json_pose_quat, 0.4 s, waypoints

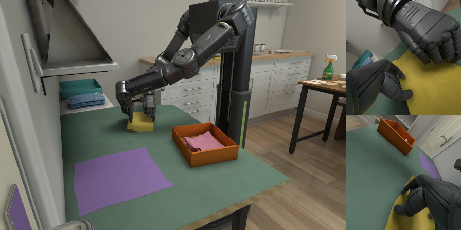R 421 39 13, -1 -1 -100, 28 96 -1, 19, tips 13 17 104, 13 60 105, 5 36 62, -8 34 56, -18 32 50. L 524 5 17, -1 -3 -100, 32 95 -3, 19, tips 12 -17 104, 13 -61 105, 5 -37 63, -8 -34 56, -18 -33 50. Base. Camera 749 1016 435, -38 -85 -37, -91 41 -1
{"right": {"position": [0.421, 0.039, 0.013], "rotation": [0.002, -0.139, -0.990, 0.007], "gripper": 0.019, "thumb": [0.013, 0.017, 0.104], "index": [0.013, 0.060, 0.105], "middle": [0.005, 0.036, 0.062], "ring": [-0.008, 0.034, 0.056], "little": [-0.018, 0.032, 0.050]}, "left": {"position": [0.524, 0.005, 0.017], "rotation": [0.003, -0.160, -0.987, 0.015], "gripper": 0.019, "thumb": [0.012, -0.017, 0.104], "index": [0.013, -0.061, 0.105], "middle": [0.005, -0.037, 0.063], "ring": [-0.008, -0.034, 0.056], "little": [-0.018, -0.033, 0.050]}, "base": [0.000, 0.000, 0.000]}

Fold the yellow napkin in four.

{"right": {"position": [0.422, 0.038, 0.011], "rotation": [0.001, -0.140, -0.990, 0.009], "gripper": 0.018, "thumb": [0.013, 0.017, 0.105], "index": [0.013, 0.061, 0.105], "ring": [-0.009, 0.034, 0.056]}, "left": {"position": [0.524, 0.004, 0.009], "rotation": [0.003, -0.159, -0.987, 0.015], "thumb": [0.013, -0.017, 0.104], "middle": [0.005, -0.037, 0.062], "ring": [-0.008, -0.034, 0.055], "little": [-0.017, -0.032, 0.051]}}
